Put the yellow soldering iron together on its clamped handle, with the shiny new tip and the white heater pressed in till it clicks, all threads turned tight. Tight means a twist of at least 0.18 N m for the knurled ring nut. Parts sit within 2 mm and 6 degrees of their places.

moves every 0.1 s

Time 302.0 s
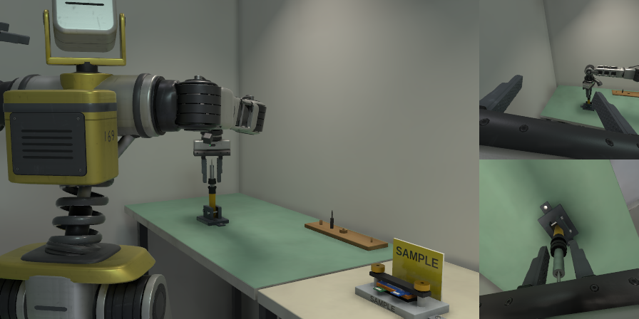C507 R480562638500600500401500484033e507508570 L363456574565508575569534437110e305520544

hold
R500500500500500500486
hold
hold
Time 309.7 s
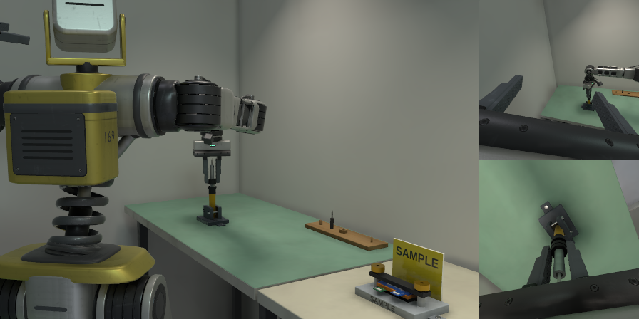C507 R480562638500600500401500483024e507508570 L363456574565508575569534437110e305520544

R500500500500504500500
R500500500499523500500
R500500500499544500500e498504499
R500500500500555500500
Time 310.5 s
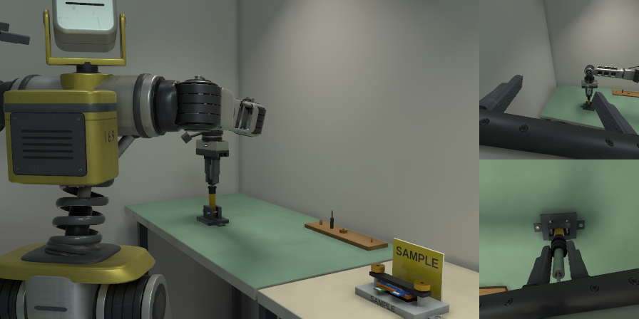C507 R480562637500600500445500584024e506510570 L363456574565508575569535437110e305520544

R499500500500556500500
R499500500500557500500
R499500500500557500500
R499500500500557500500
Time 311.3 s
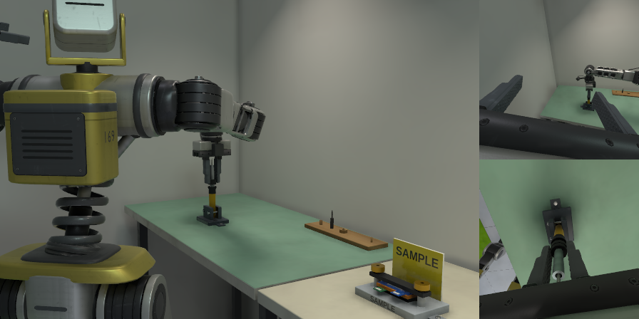C507 R480562637500600499583500556024e505512570 L363456574565508575569535437110e305520544

R499500501501557500500
R499500501501557500500
R500500501500557500500
R500500501500557500500
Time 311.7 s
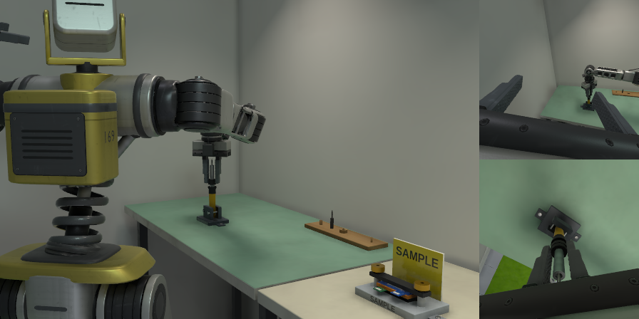C507 R480562637500600500594500466024e505514570 L363456574565508575569535437110e305520544

R500500501500557500500
R500500501500556500500
R500500501500556500500
R500500501500557499500
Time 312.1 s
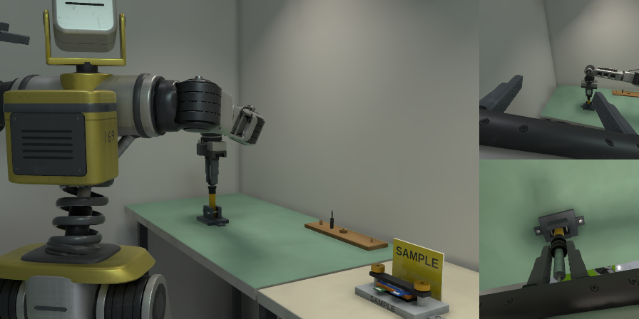C507 R480562637500600500539500408024e505515570 L363456574565508575569535437110e305520544

R500500501500557499500
R500500500500557500500
R500500500500557500500e497507499
R500500500500557500500
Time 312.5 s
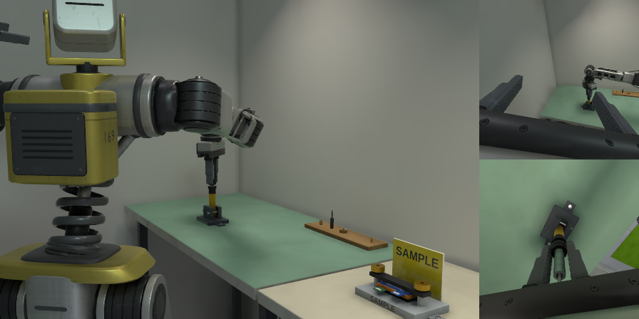C507 R480562637500600500458500409024e504517570 L363456574565508575569534437110e305520544

R500500500500553500500
R500500500500534500500
hold
hold
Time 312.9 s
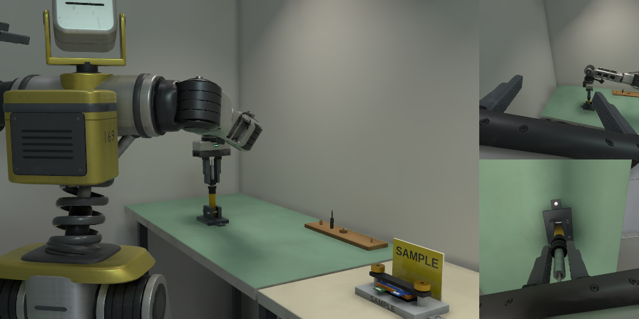C507 R480562637500600500419500442024e503518570 L363456574565508575569535437110e305520544

hold
R500500500500500500510
R500500500500500500509
hold
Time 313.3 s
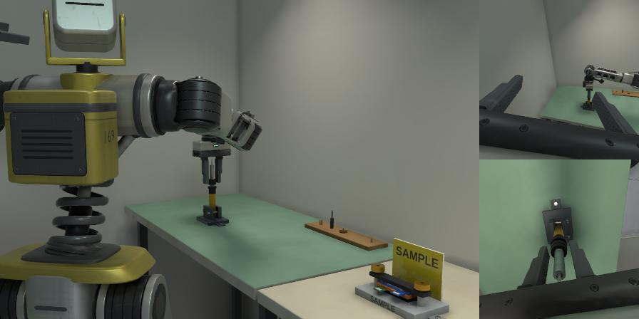C507 R480562637500600500419499442033e503518570 L363456574565508575569534437110e305520544

hold
R500500500501488500500
R500500500501466500500
R500500500500449500500
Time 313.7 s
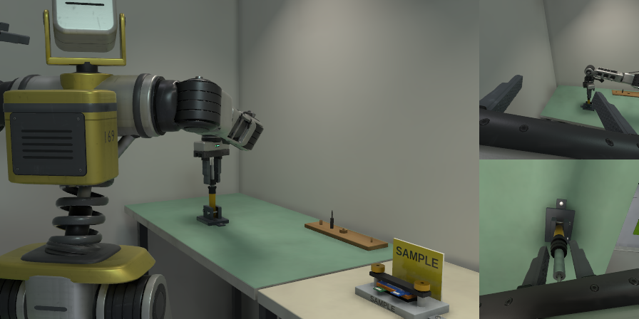C507 R480563637500600500434500425033e504518570 L363456574565508575569534437110e305520544

R500500500500444500500
R500500500500443500500
R500500500500443500500
R501500500500444500500
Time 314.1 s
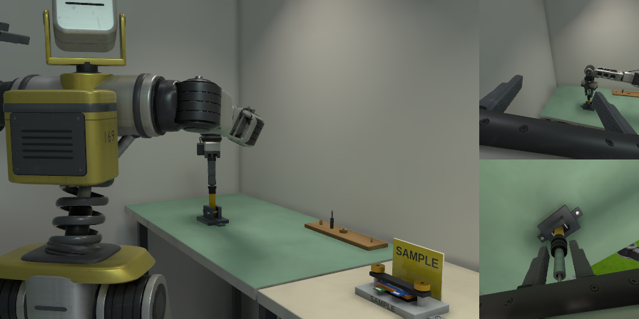C507 R479563637500600500521500402033e504515570 L363456574565508575569534437110e305520544

R501500500500444500500
R500500500500443500500
R500500500500443500500
R500500500500444500500
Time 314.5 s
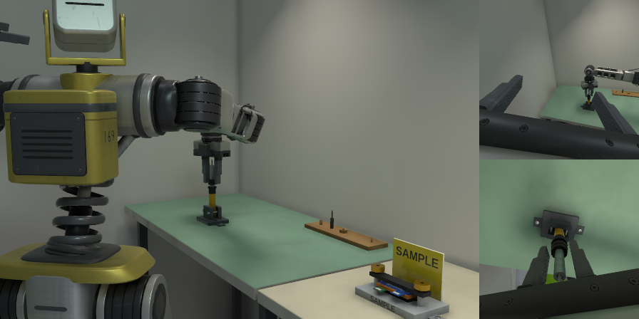C507 R480563637500600499586500449033e505514570 L363456574565508575569534437110e305520544

R500500500501444500500
R499500500501443500500
R500500500500443500500
R500500500499443500500
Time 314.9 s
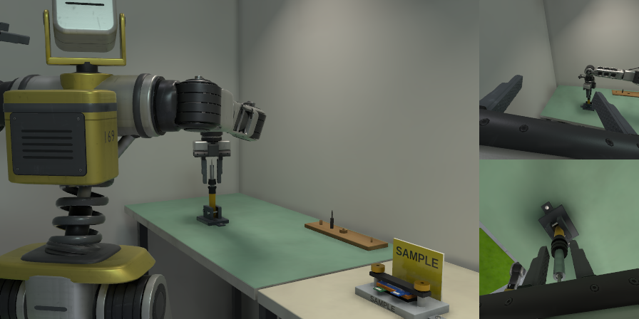C507 R480563637500600500596500530033e506512570 L363456574565508575569534437110e305520544

R500500500500443500500
R500500500500444500500
R500499500500444500500e499501501
R500500501500443500500
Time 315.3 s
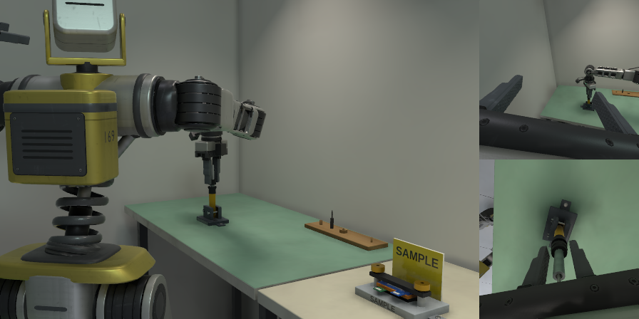C507 R480562637500600500543500590033e506511570 L363456574565508575569535437110e305520544

R500500500500443500500
R500500500500443500500
R500500500500444500500
R500500500500444500500
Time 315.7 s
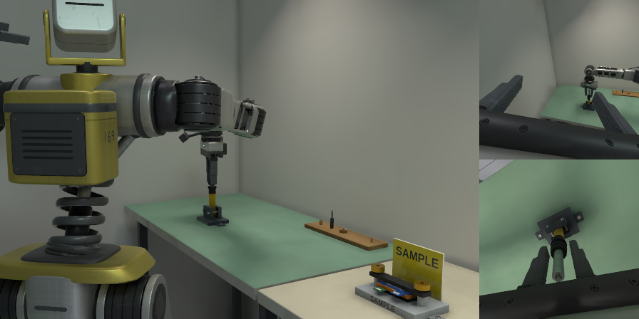C507 R479563637500600500462500592033e506511570 L363456574565508575569534437110e305520544

R500500500500443500500
R500500500500443500500
R500500500500443500500
R500500500500444500500
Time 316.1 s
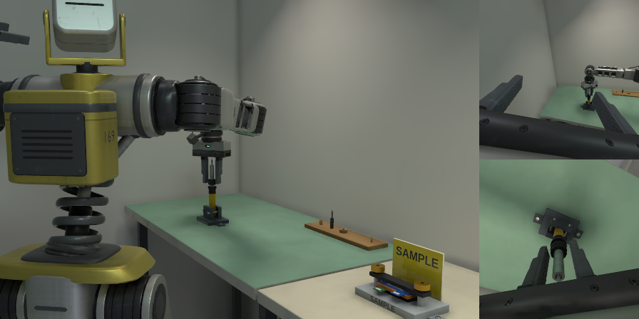C507 R480563637500600500406500534033e507509570 L363456574565508575569535437110e305520544

R500500500500444500500
R500500500499456500500
R500500500500477500500
hold
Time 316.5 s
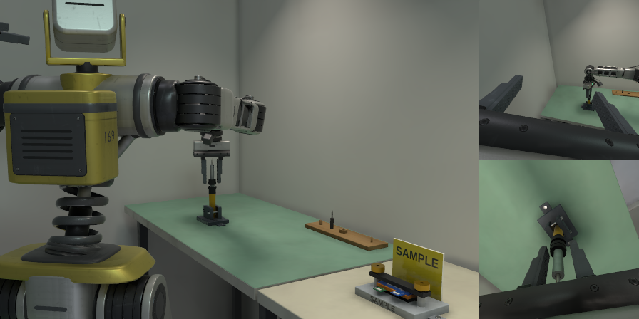C507 R479562637500600500401500483033e506509570 L363456574565508575569534437110e305520544

hold
R500500500500501500486
hold
hold
hold
